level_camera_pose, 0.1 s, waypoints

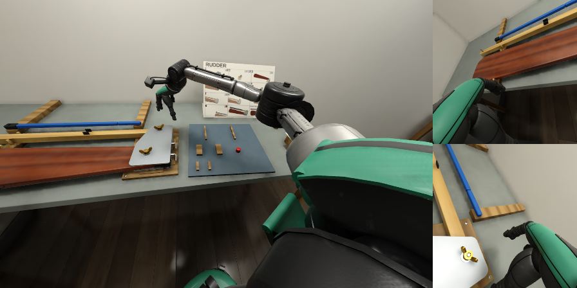R -195 331 580, 0 100 0, -73 0 69, 96, tips 15 -12 123, 24 101 126, 6 106 125, -10 40 66, -22 39 59. L -499 289 68, 0 100 0, 66 0 -75, 96, tips 15 12 123, 23 -105 124, 6 -106 125, -10 -40 66, -22 -39 60. Base. Head -42 35. Camera 440, 6 65 76, 100 -9 0
R451583395500600500427500569096t500500500i500500500m500500500r500500500l500500500 L375572267500600500566500425096t500500500i500500500m500500500r500500500l500500500 B500500500 E500500

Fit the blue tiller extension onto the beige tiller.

Ri500504498 Li500501500 B570557402 E501500
